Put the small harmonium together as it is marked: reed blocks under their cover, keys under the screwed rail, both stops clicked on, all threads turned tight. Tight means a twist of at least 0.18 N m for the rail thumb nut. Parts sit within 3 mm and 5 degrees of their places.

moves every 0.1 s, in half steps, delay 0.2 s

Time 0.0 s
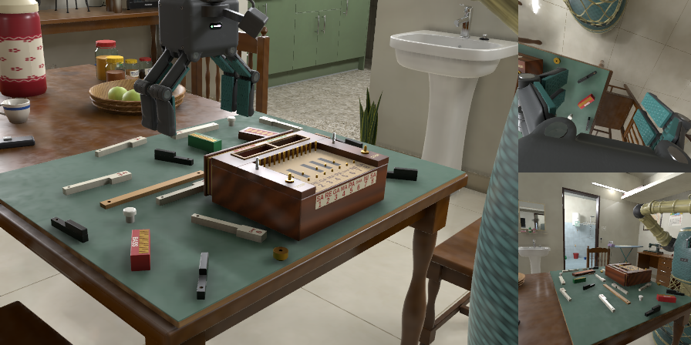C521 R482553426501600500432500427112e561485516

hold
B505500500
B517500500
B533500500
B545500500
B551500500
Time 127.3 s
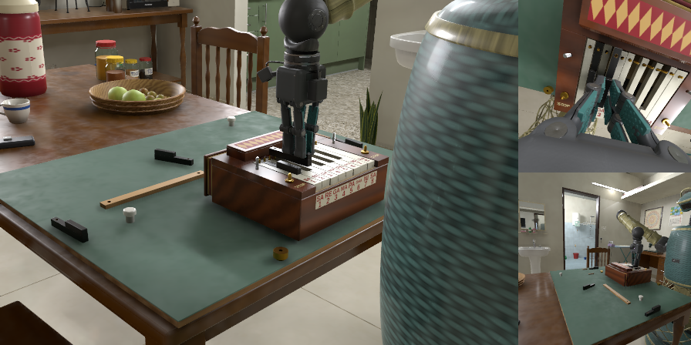C521 R519590514502600499568500573011e616483564

R501508498
R501508498502500501500
R500506500
R500506500502500501500
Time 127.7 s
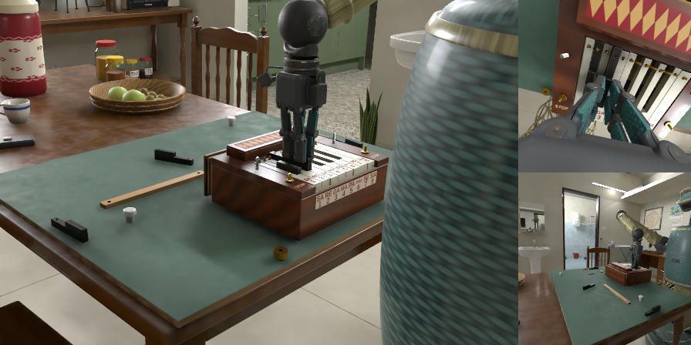C521 R520592514502600499568500573011e615484565

R501506498502500501500
R501506498502500501500
R501506498502500501500
R500508500
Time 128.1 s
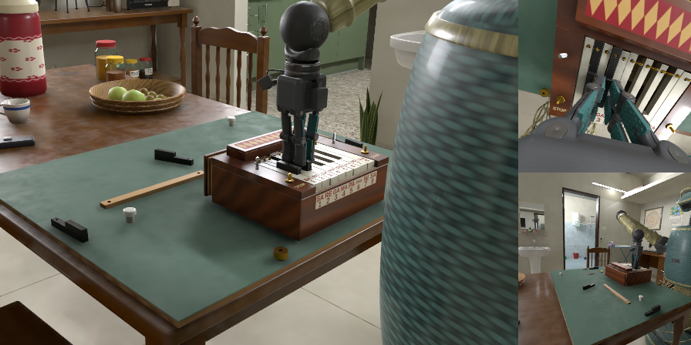C521 R520593514501600500568499573011e615484565

R500510500
hold
R500500500500500500510
R500500500500500500505
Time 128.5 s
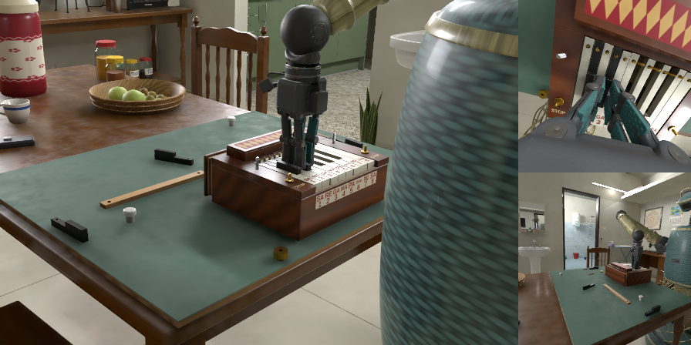C521 R520595514501600500568500573011e614484565

hold
hold
hold
hold
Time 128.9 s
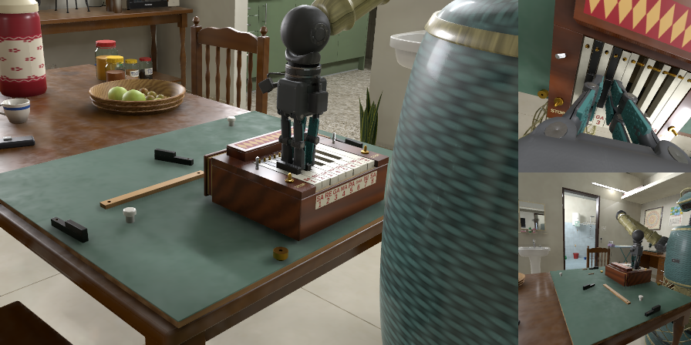C521 R520595514500600500568500573016e614484565

R500486500
R497470501
R488452507500498500500
R476444518500494500518
R460460536500482500500
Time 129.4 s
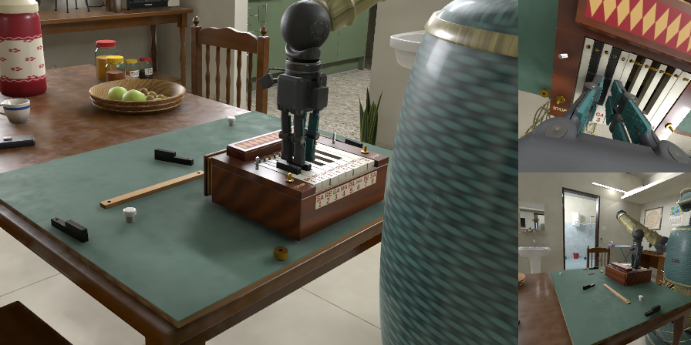C521 R519592514500600500568500573016e616483564

R447488549500466500500
R440504557500444500500
R438508555500424500500
R443508551502414501500
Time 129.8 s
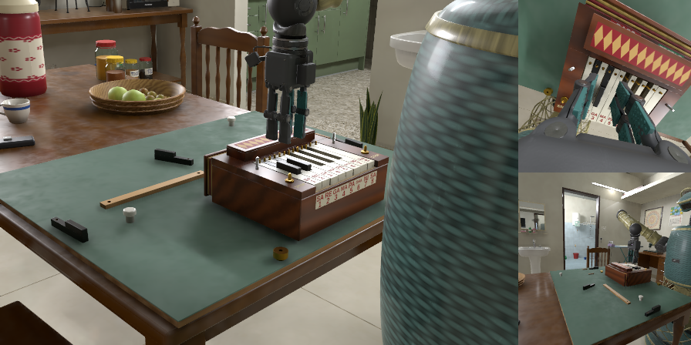C521 R512584521500600500557500582034e615483564

R444508550502410501500
R446508551502408501500
R446508551502408501500
R446508551502406501500e468544520
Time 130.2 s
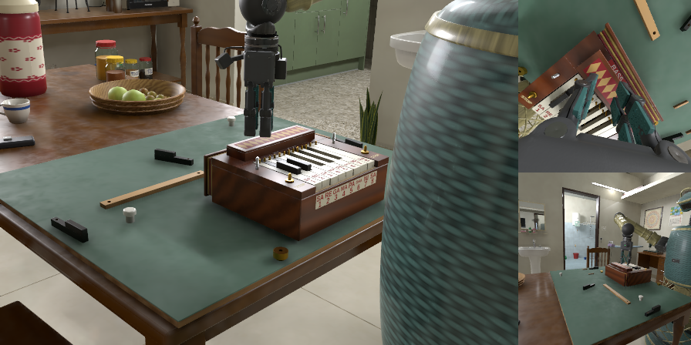C521 R499585532501600500500500600034e608492569

R445508548502408501500e468544517
R445508548502408501500
R445506548502408501500
R447506549502408501500
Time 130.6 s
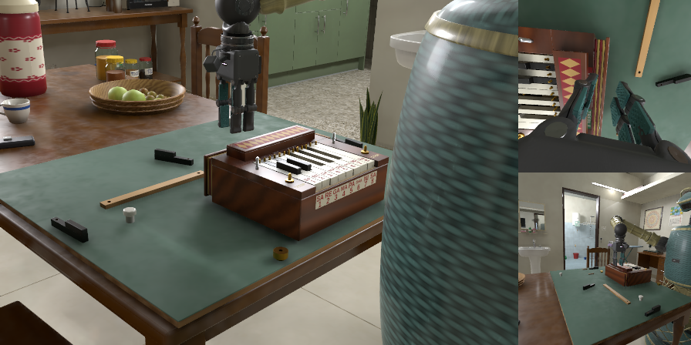C521 R489587542501600500443500582034e600501573

R447508549502408501500
R447508549502406501500
R445508548502406501500
R445508548502408501500
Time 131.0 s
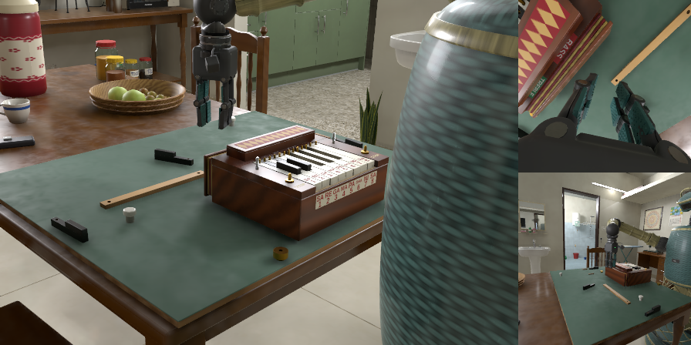C521 R476589554500600500402500520034e592508575

R445508548503408499500
R445506548502408501500
R443506551502412501500
R442508553502420501500
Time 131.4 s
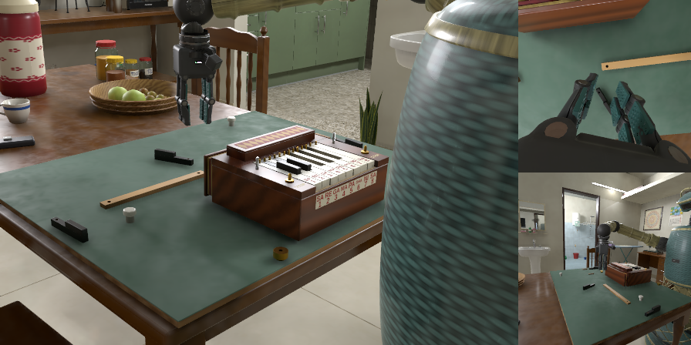C521 R465591565500600499412500453034e583515575

R443516551502436501500
R445528548502456501500
R460544536502476501500
R477562521
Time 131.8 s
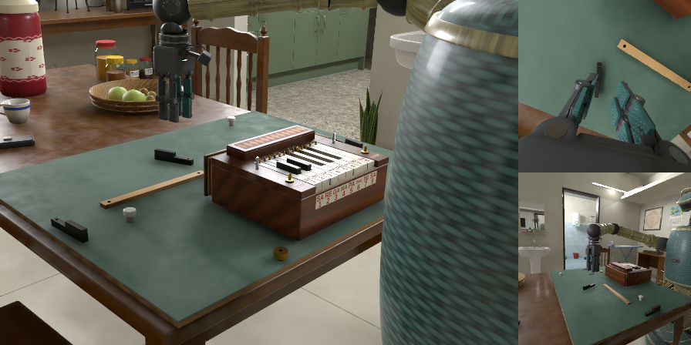C521 R452593577500600499452499412034e571522574

R491560506503498502500
R497544501
R500522500502500501500
hold
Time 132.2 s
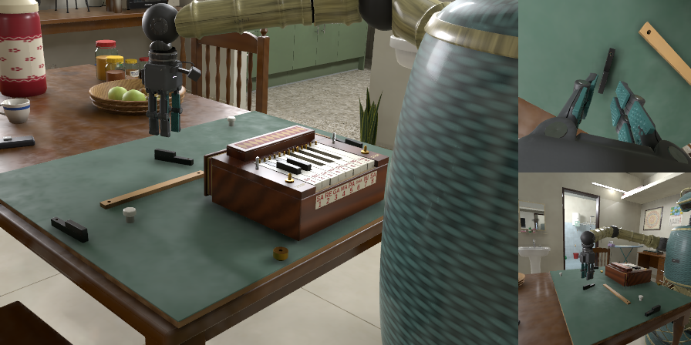C521 R447605582500600499462499407034e565529573

hold
hold
R501510498501498498496
R501522498499494497500
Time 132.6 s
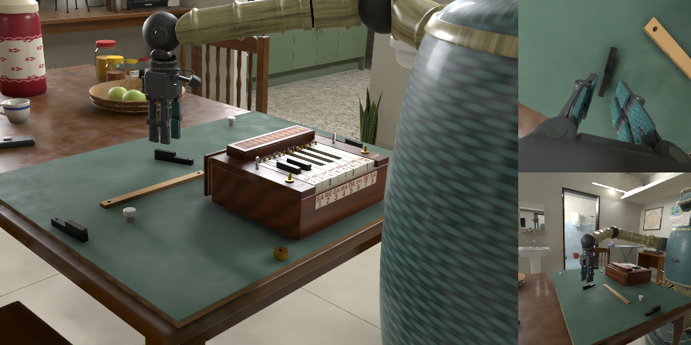C521 R447608582500600500462500407034e565531574

R500534500498494499500
R502538501500496500500
R502530501
R501516498
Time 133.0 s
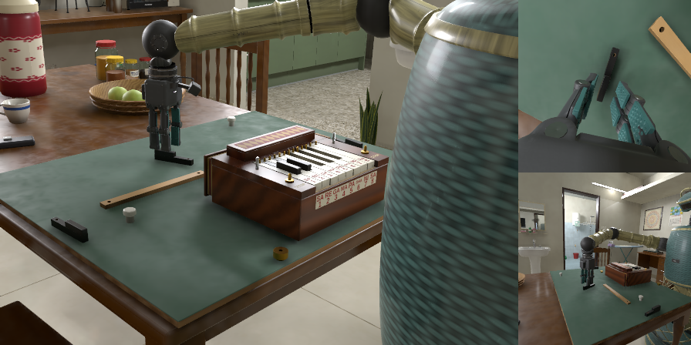C521 R447613582501600499466500406034e564533574

R499506497
hold
hold
R500498500500500500476
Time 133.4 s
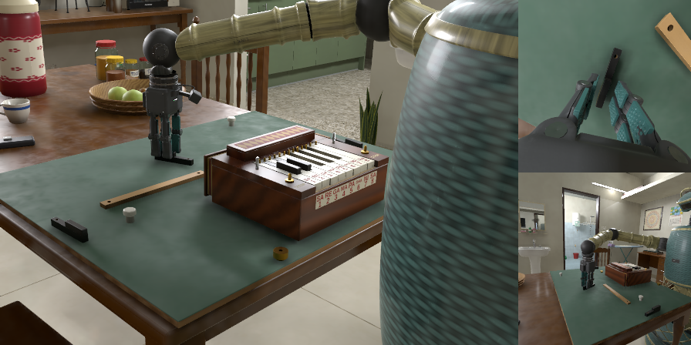C521 R447616582501600500466500406030e564535574

hold
hold
hold
hold
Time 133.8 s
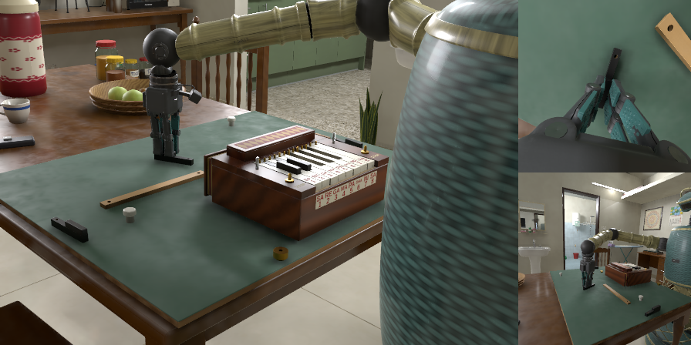C521 R447616582501600500466500406011e564535574

hold
R500486500
R500468500500502500500
R503440495500510500500
R512422489500524500500
R528416478500544500500
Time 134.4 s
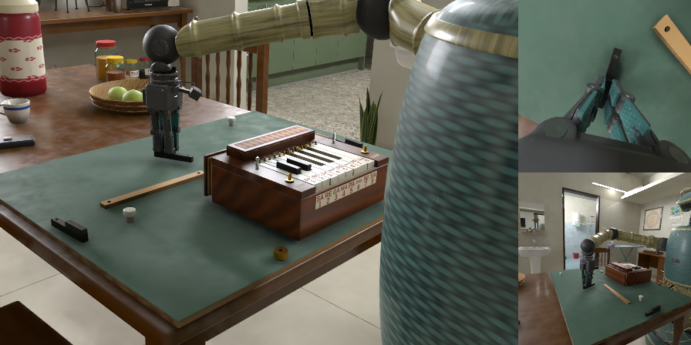C521 R447613582501600500465500406011e564533574

R546426465500562500500
R557446456499574502500
R563464450497584501500
R568474446498588499500
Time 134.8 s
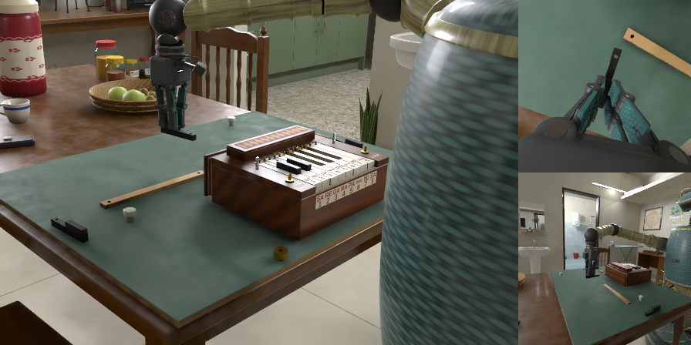C521 R451599579500600500444500417011e571523574

R570478447498590499500e561468506
R570480447498590499500
R570482447498590499500
R568484446498588499500
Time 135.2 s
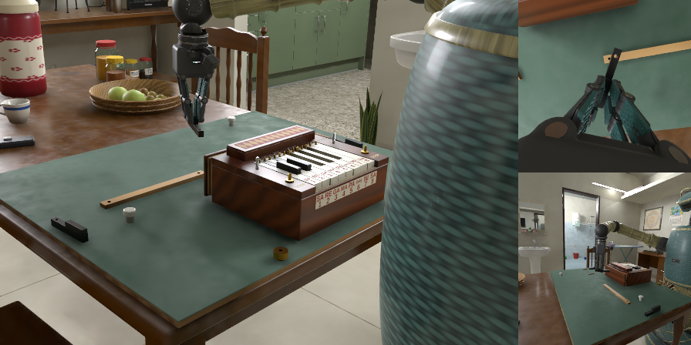C521 R465591568500600501406500465011e585514576

R568482446500590500500
R571482446500590500500
R571482446498590499500
R571482446498592499500
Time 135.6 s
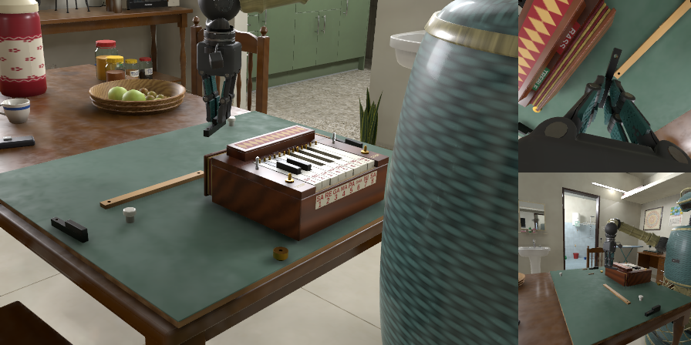C521 R481586556500600502408499538011e597506575

R572480444498594499500
R572480444498594499500e552468486
R574480443498596496500e552470486
R576482442498596496500
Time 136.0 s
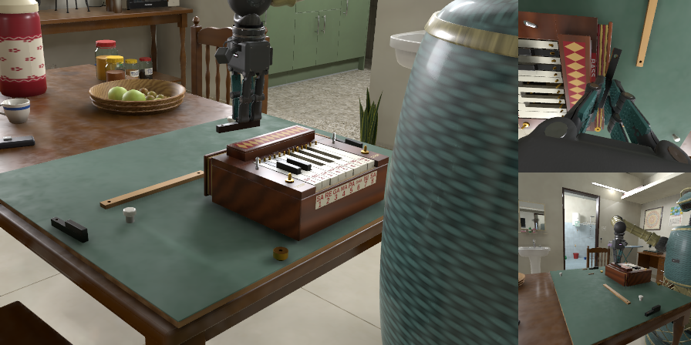C521 R496582544501600502452499588011e609498572

R576482442498594499500
R577488440498592499500
R574504443497584498500
R561530453497566498500
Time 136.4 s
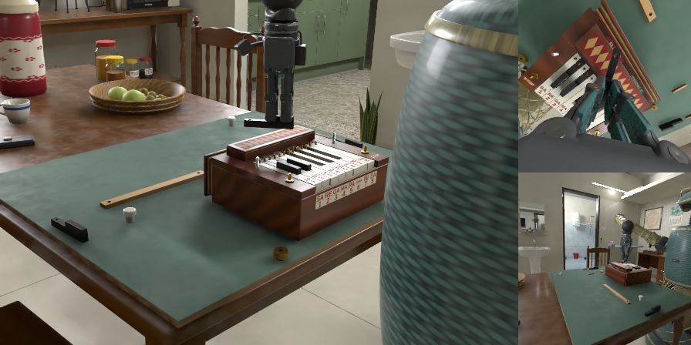C521 R513578532502600500521499598011e622491568

R540546467499544497500
R520544484499524497500
R506528494498510499500e496512507
R501512498500504500500e498510506
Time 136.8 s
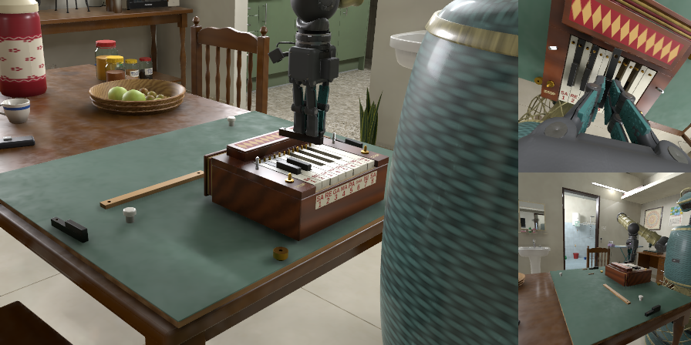C521 R526583522503600499565499576011e630487566

R500504500
hold
hold
R498500499
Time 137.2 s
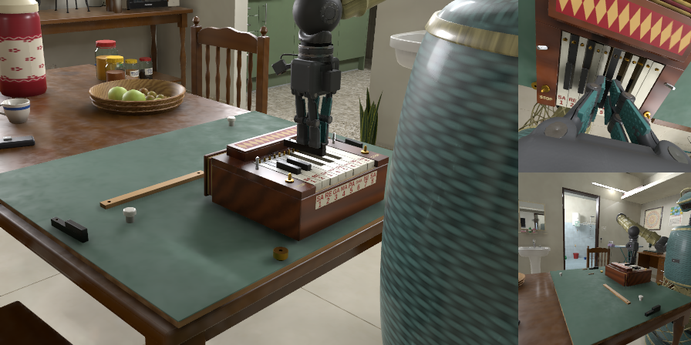C521 R526587522503600498569499573011e629489566

R499506497
R499508497
R498506499
R498504499
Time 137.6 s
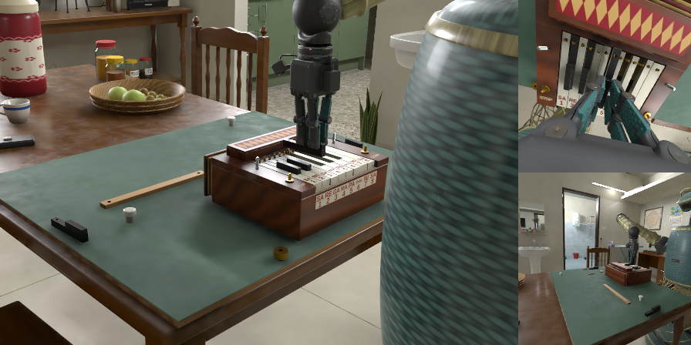C521 R526587521503600498568499573011e628489567

R498506499
R500506500
R500508500
R500498500
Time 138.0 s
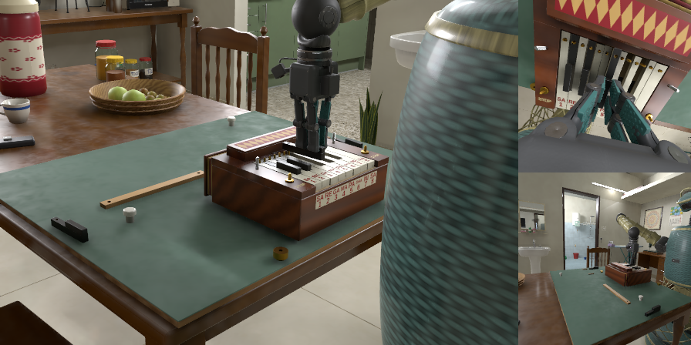C521 R526589521503600498568499573011e627489567

hold
hold
hold
R498500499
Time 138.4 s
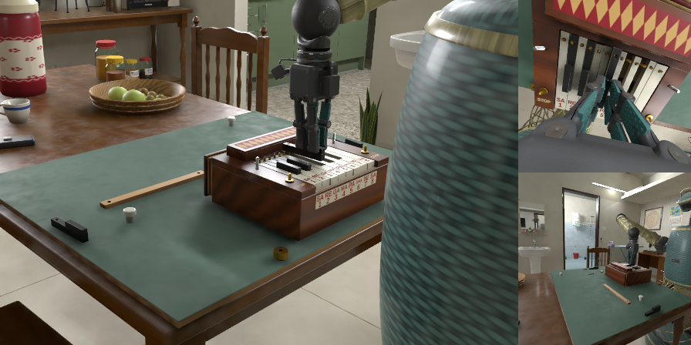C521 R526589521503600498568499573011e628489567

hold
R501496498
R501492498
R500490500
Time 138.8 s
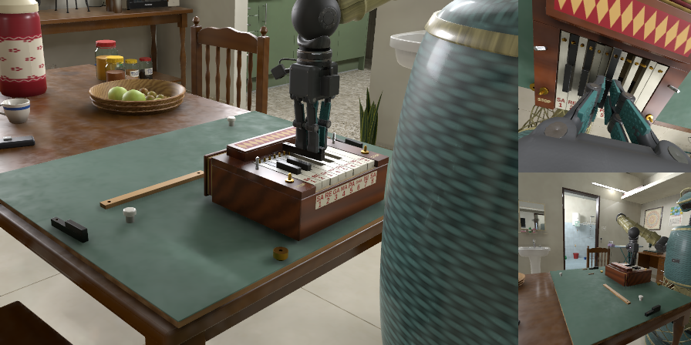C521 R526589521503600498568499573011e627489567

R498490499
R498492499
hold
hold
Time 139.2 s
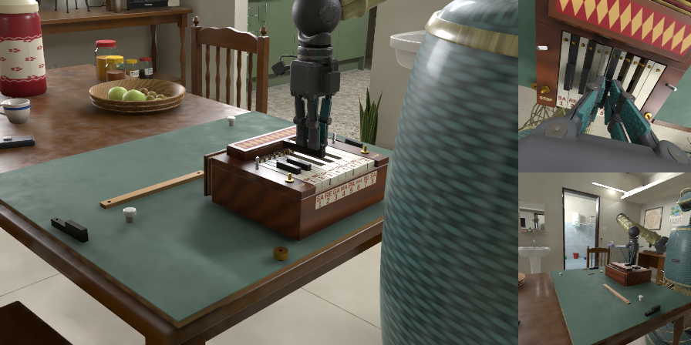C521 R526588521503600498568499573011e628489566

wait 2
R501504498
R501506498
R500506500499500502500
R500506500
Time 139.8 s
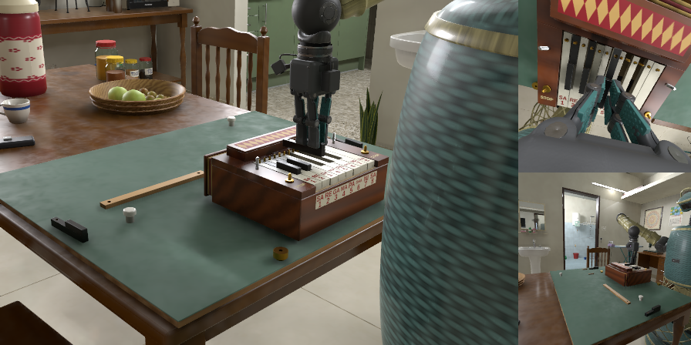C521 R526587521503600498568499573011e628488566

hold
R500504500
R498504499
R500508500
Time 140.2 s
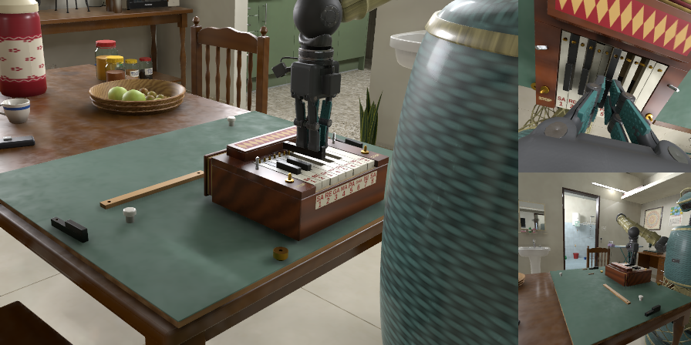C521 R526589521502600498568500573011e629489567

R500510500
R501510498
R501508498
R501506498502500501500
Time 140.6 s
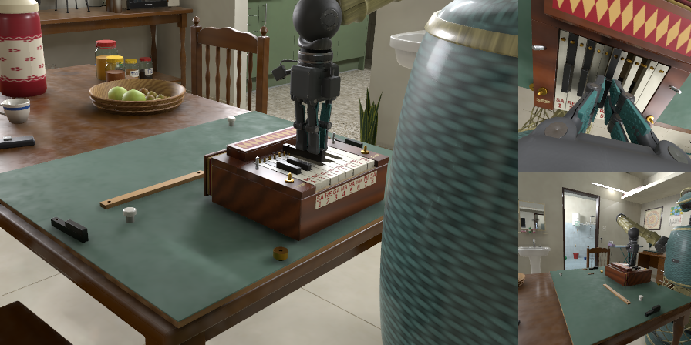C521 R526590521502600498568500573011e628490567

R498506499
R498506499502500501500
R500506500502500501500
R501506498
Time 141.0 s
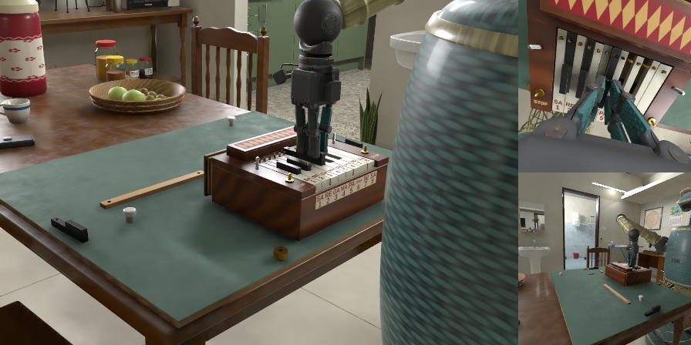C521 R526592521502600499568500573011e627490567

R501506498501500503500
R499506497
R500508500502500501500
R500506500
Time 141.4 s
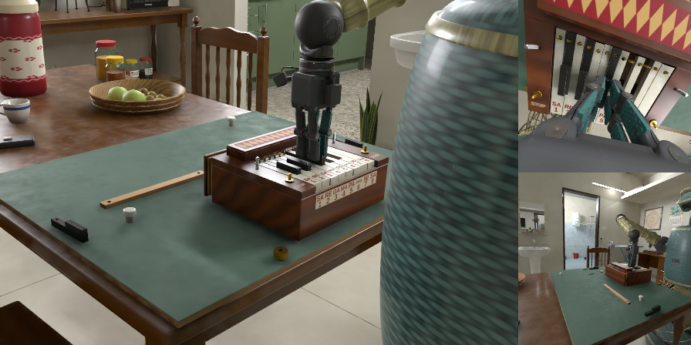C521 R526593521501600499568500573011e627490568

hold
R500500500500500500510
R500500500500500500505
hold
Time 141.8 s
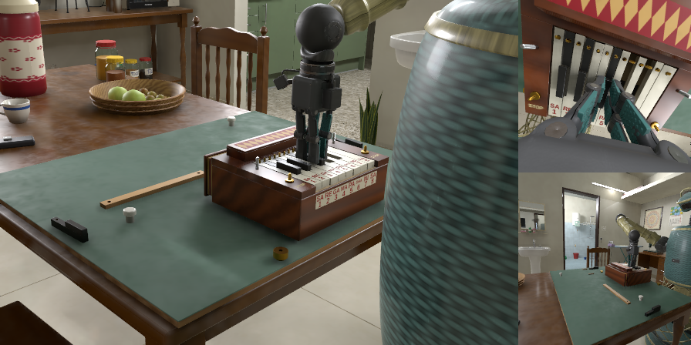C521 R527595521500600500568500573011e627491568

hold
hold
hold
R498486499
R500470500
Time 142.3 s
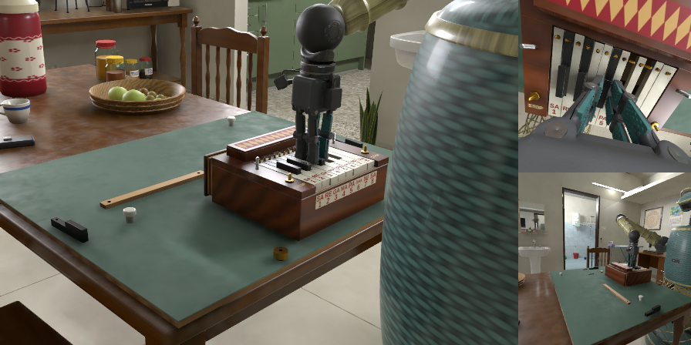C521 R527595521500600500568500573016e627491568

R502448504
R506432516500502500518
R518440550e567512496
R530460586500502500500e582538502
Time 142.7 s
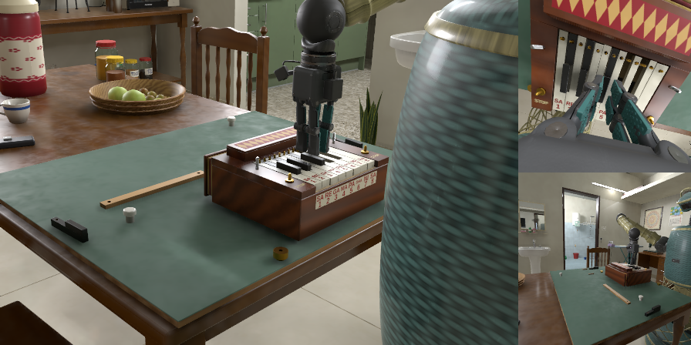C521 R527589522500600500568500573016e630489566

R540492609500504500500e583556508
R542518612501506498500
R540530611501506498500
R539530613
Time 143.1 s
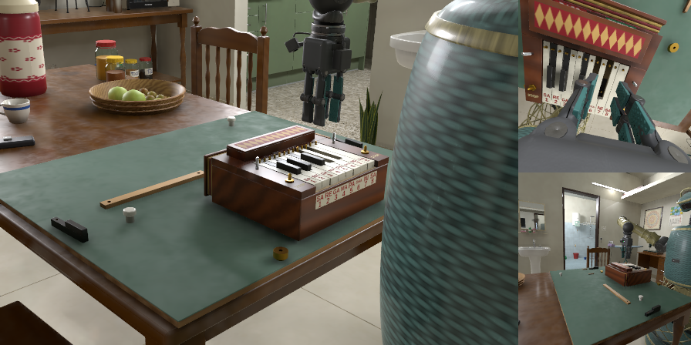C521 R533580538500600500570501571034e646495566

R541530614503504499500
R542532612503506499500
R542530612503506499500
R541530614503506499500e538550500
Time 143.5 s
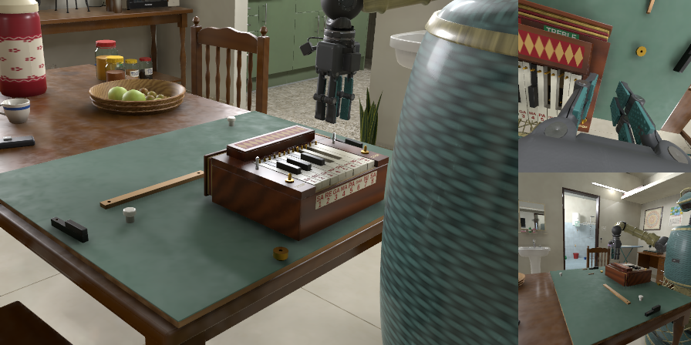C521 R540585559500600499572501569034e660508567

R541532614
R541532614501504498500
R540532611503506499500
R539536606503506499500
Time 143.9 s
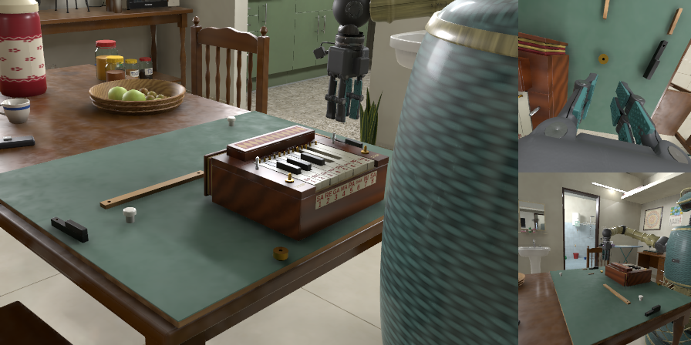C521 R550593586499600499575501566034e668518567

R534544588
R523548565503502499500
R511540535
R504530512
